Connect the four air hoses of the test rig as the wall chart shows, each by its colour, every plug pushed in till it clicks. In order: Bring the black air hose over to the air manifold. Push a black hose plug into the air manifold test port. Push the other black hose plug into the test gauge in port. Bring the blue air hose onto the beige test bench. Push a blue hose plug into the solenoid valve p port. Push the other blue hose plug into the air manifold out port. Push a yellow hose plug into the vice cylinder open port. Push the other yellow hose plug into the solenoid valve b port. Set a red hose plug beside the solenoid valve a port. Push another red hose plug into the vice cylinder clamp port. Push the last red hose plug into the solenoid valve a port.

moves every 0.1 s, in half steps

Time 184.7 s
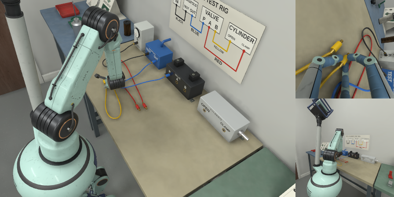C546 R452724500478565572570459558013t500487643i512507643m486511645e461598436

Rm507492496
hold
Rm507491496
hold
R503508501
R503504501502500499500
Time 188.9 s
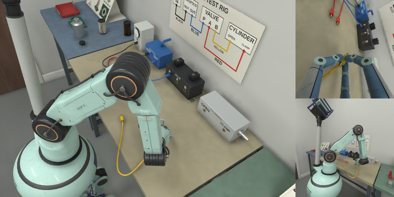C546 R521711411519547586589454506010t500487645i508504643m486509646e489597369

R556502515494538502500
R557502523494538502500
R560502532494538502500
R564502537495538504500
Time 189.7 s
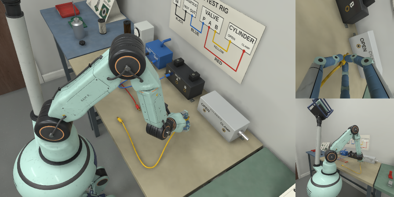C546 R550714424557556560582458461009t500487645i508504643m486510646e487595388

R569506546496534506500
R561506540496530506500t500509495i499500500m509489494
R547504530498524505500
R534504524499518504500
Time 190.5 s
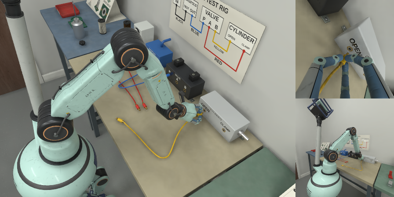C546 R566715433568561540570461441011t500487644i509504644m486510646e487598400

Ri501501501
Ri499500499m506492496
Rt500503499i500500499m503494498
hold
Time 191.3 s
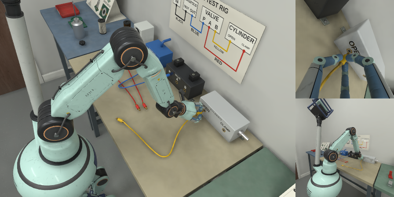C546 R567715435569561539569460439012t500486645i510505644m486509647e487598401

R502498506500502500500
hold
hold
hold
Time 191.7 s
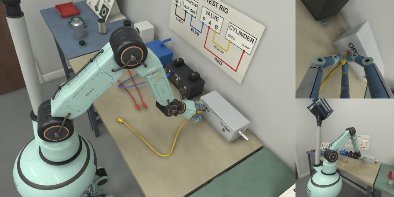C546 R567715436570561538568460439012t500486645i510505644m486509647e487598402

R503502501
R506502500
R506502500
R504502499
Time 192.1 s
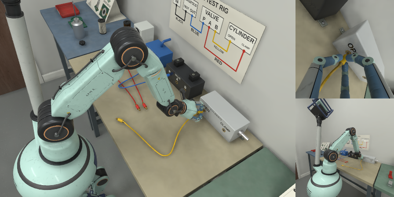C546 R568715436570561538568460439012t500486645i510505644m486509647e487599402

R503502501
R503502501
R505500502
R505498502
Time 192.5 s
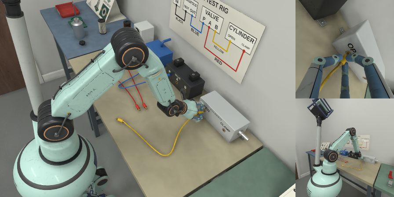C546 R569715436570561538568460439012t500486645i510505644m486509647e487599402

R505498502
R506498504
R508500504t500504498i499500500
R508500504t500505498i498499499m506494497
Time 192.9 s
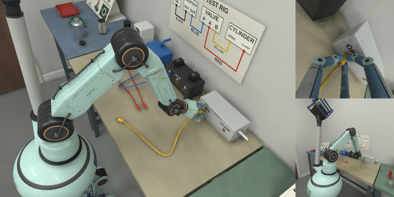C546 R570715437570561538568460439013t500486645i510505644m485508647e488599402

Rt500506498i497499499m508494496
Rt500507497i496498498m509494495
R503500503t500508496i496498497m511493494
Rt500509495i496497497m512492493
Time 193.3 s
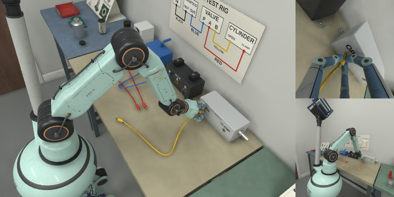C546 R570715437570561538568460439010t500486645i507504642m485509646e488599402

Ri496497498m513491493
R503498503t500509496i495497498
R501496504
Rm513491492
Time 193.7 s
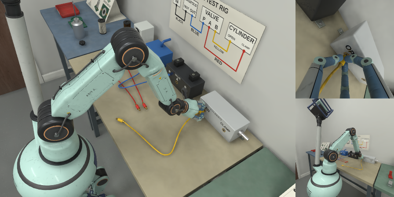C546 R570714437570561538568460439009t500487645i506504642m485509646e487599402

R501500504
R503504503
R505506502
R506504500t500510495i497497498
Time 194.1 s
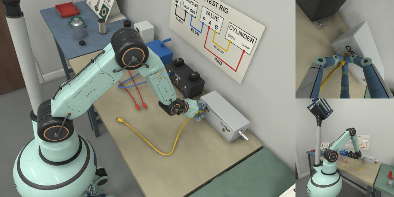C546 R570715437570561538568460439008t500487645i506504642m486509646e488599402

R504500501
hold
R503498503
hold
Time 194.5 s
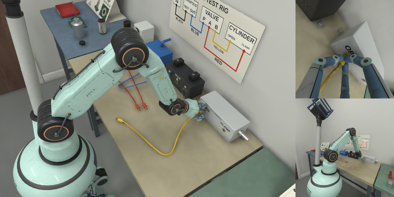C546 R570715437570561538568460439008t500487645i506503642m486509646e488599402

hold
Rt500508496i498499499m509493495
Rt500503499i499499500m503497499
Rt500499500i501501500m499500500
Rt500497500i502501500m498501500
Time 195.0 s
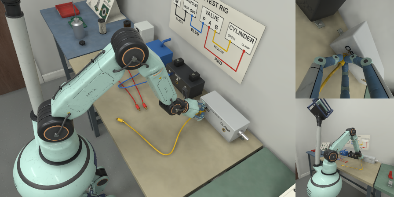C546 R571714437570561538568460439009t500486645i506503642m485510646e488599402

Rt500498500
hold
hold
hold
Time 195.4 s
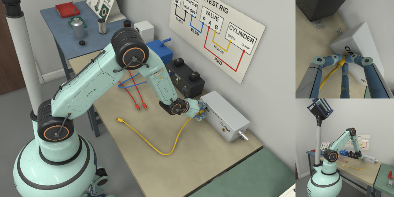C546 R571714438570561538568460439013t500484645i507504642m484511646e488599402

R497502497502498495500
R487506492506498487500
R480510486511498482500
R477514483513496476500
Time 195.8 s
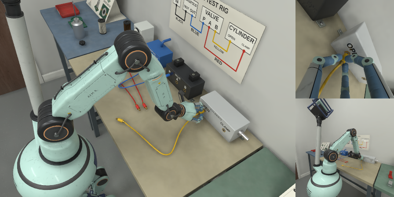C546 R569715436574553542566458438013t500484645i508504642m484511646e490601402

R480518484512496479500
R488512489508498487500t500499500i503502501m501499500
Ri503502501
hold
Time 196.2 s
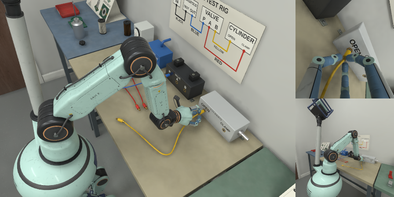C546 R566717434578542546562455436016t500483645i511506643m485510646e494606401

R500500500t500500502i506504504m502498501
Rt500501500i501501501m503497498
Rt500507497i493496497m510493495
Rt500502500i499499500m503498499
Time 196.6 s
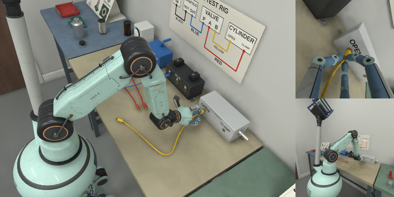C546 R566717434578542546562455436009t500487644i511506644m490506644e494606401

Rt500505498i494496497m507496497
Rt500501500i498499500m502499500
Rt500502499m503498499
R503500503i497499499
R506498504
R508496506
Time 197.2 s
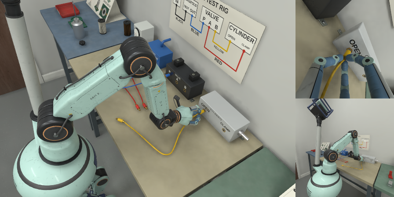C546 R566717434578543546562455436008t500487645i511506644m490505644e494606401

R508496506t500503499i497498498m504498498
R511496507t500504499i496498499m505498498
R513496508t500505498i496498498m506497497
R513496508t500506497i495498498m508496496
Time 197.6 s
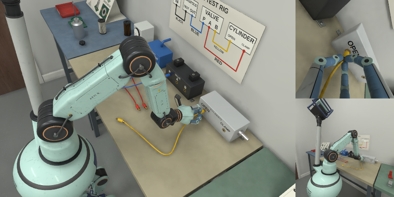C546 R567716435578543546562455436006t500487645i507504643m490506644e493606401

R513498508t500507497i495497498m509495496
R516500509t500508497i495497498m510494495
R517502511t500508496i494497497m511493494
R519504512t500507497i496498498m510494495
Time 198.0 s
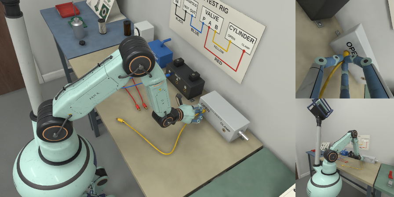C546 R569716435578543546563455436004t500488645i506504642m490506645e493606401

R517504511
R514502510t500505498i499499500m507496496
Rt500503499i502501501m504498498
R508502506
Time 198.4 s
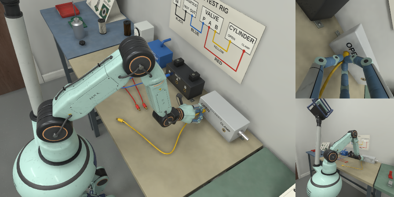C546 R569716436578543546563455436005t500487645i506504642m490506645e493606402

R503502501
R497502499
R494502496
R494502496t500504499i498499500m506495498
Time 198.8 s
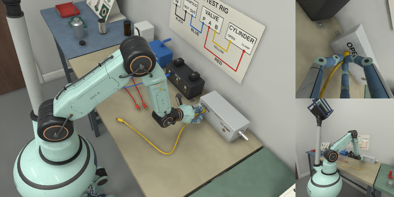C546 R568716436578542546562455436006t500487645i508505643m490507645e493606401

Rt500505498i497498499m506495497
Rt500506497i496497498m507494496
Rt500508497i495497498m508493495
Rt500508496i494497497m509493494
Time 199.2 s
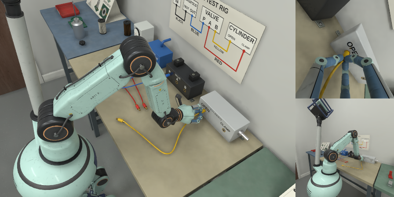C546 R568716435578542546562455436005t500488646i507504643m492507645e493606401

Rt500504498i498499499m504495497
Rt500497500i505503502m497499500
R497500499t500493501i510505503m492502501
Rt500492501i511506504m491503502
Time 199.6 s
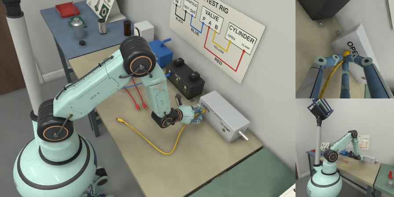C546 R568716435578543546562455436010t500485646i510506644m490507645e493606401

Rm491503502
Rt500498500i503502501m496502501
hold
Rm501500500
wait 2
R497498499
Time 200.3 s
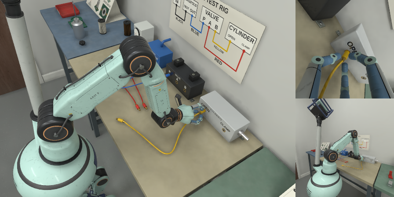C546 R568716435578542546562455436024t500480646i517510647m483510647e493606401

R494494496
R489484493
R484474491t500497500i503501500m497501500
R478462486
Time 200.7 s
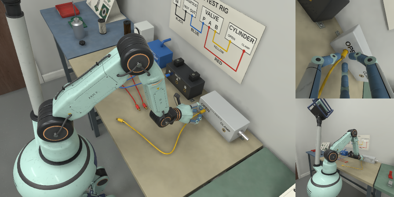C546 R565712434578542546562455436024t500480646i518510647m483510647e491602400

R471460485500498500500i502501500
R466466486498488501500m499501500
R458474489499476503500
R454480490499468503500
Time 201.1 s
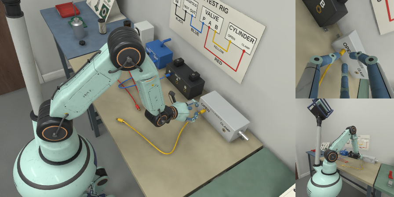C546 R557705431573543553568455442029t500477647i520511647m480511647e485595395

R452482491497464503500
R452486491495464504500
R452488491495462504500
R454490490497462503500
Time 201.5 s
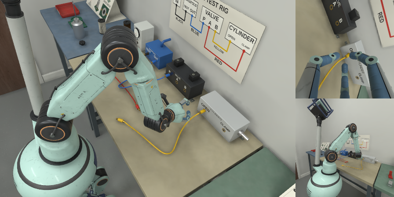C546 R546701430556547569582455464029t500477647i519511647m480511647e482590388

R454492490497462503500
R457494492495462504500
R457496492495462504500
R458498494494462502500
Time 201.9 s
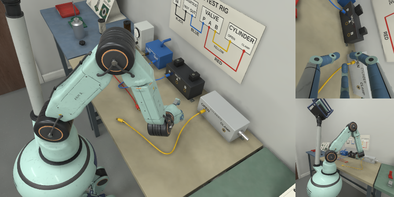C546 R536700428534550580589456489029t500477647i519511647m480511647e480588383

R458498494494462502500
R458498494496462501500
R458502494496462501500
R460504495494462502500
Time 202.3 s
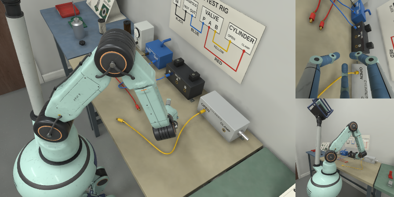C546 R525700427511553584589457516029t500477647i519511647m480511647e480588381

R460504495494462502500
R458504495494462500500
R458504495496462499500
R460506495496462499500
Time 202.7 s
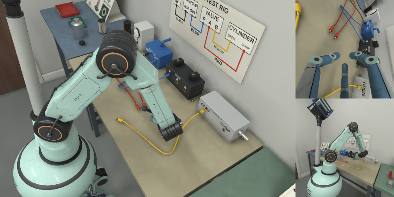C546 R515700425487556582581458541029t500477647i519511647m480511647e481589381

R458508495494464500500
R459510497494464500500
R459510497496462499500
R461512497496462499500
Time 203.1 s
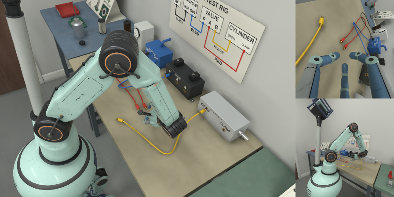C546 R506702424466559573566460563029t500477647i519511647m480511647e482591383

R459514497495464498500
R459516497497464497500
R459518497497464497500
R461520497495464498500
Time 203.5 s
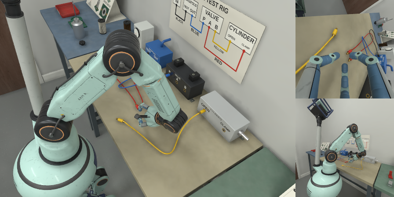C546 R496706423449562559545460580029t500477647i519511647m480511647e484592387

R461522497495464498500
R463524498497466497500
R466524499497470497500
R474522498497476497500
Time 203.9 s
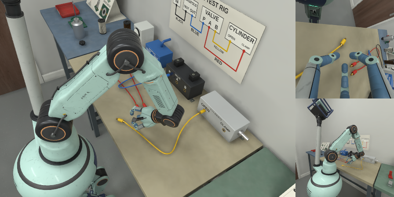C546 R488711422437565543522462590029t500477647i519511647m480511647e485594392

R480518498497482499500
R489510499
R496504499500496500500
hold
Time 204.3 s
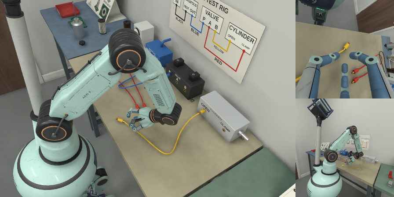C546 R485714421434565537514462591029t500477647i519511647m480511647e486595394

hold
hold
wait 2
R488502508
R474506517500498500500
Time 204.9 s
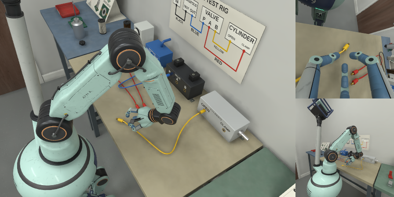C546 R483714422434565537514462592029t500477647i519511647m480511647e486595394

R464512523499496498500
R460514525500494500500
R460516525500490500500
R465518521500488500500
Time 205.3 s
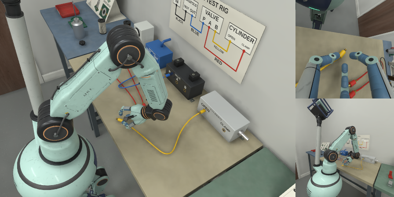C546 R475717427432566533509462592029t500477647i519511647m480511647e485595399

R474520515
R482522510500498500500
R491522503
R498520501
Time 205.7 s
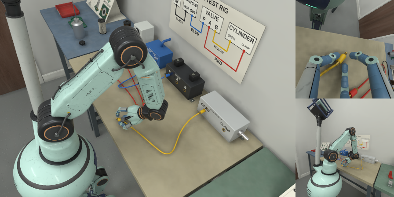C546 R471722429431565531506462592029t500477647i519511647m480511647e486598402

R502518499
R502516499t500503501i497498500m503498500
R501516502t500500501i495497498m504496498
R501516504t500501500i491495496m507493497
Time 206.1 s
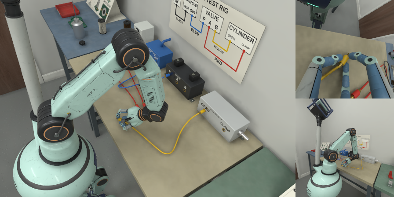C546 R471724429431565531506463593018t500486643i516509646m486512645e488600403

R501514504t500502499i488493494m509491495
R501514504i491495496
hold
hold
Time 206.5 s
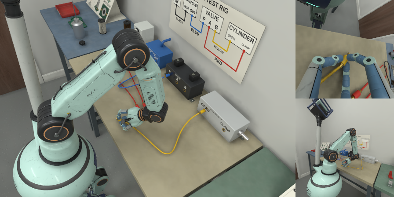C546 R471724429430565531506462592013t500487642i513507644m488512645e488600403

R501504504502500499500
R503496503503500503500
R503490503506500511500
R502484499508500518500t500504499i498499499m505493497
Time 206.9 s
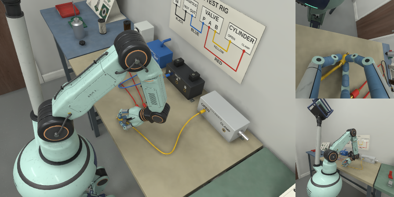C546 R471722429427560533508460591011t500484644i509505643m489509644e490602402

R503476497510500522500t500503499i503502502m501497499
R504472499512500521500i504502502
R502468499509500520500m501496499
R502468499508500516500t500501500i501501501m499497500
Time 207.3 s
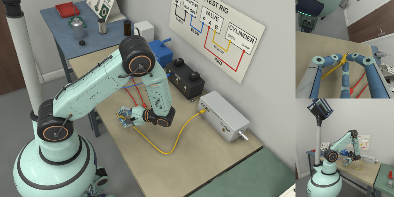C546 R472716429420547536514456589014t500484645i512506644m488510645e493605401

R502478499506500511500
Rm499498500
Rt500503499i499500500m501498500
hold
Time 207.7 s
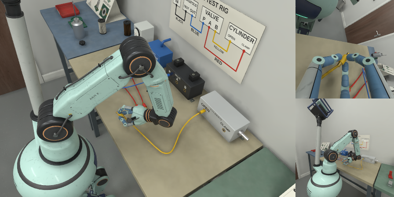C546 R472714429418542538516454587015t500484645i512507645m486510646e493605400

Ri498499499m502497499
R510498503500508500500m503497499
R519496506500516500500t500503499i498499499m504497498
R529494509500524500500
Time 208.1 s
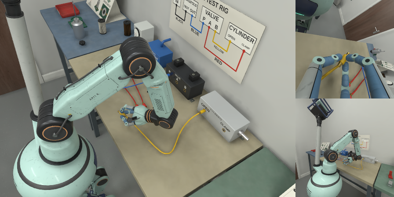C546 R475713430421542544523455586013t500484645i510506644m487510646e494605399

R534492514500528500500m503497499
R539492516500532500500t500503499
R544494517500536500500
R544494517500538500500t500504498i499499499m503496498
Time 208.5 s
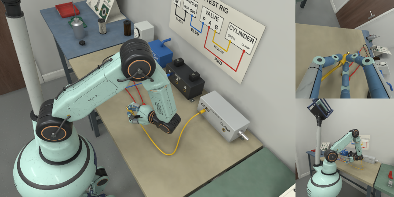C546 R484711434434542562544455578012t500485645i510506644m488510646e494604394

R544494517499538498500t500503499i499499500
R542496517499536498500t500505498i498499500m504496498
R542496517500536500500t500506497i497498499m505495497
R542496517499538498500t500504498i499499500m504496498
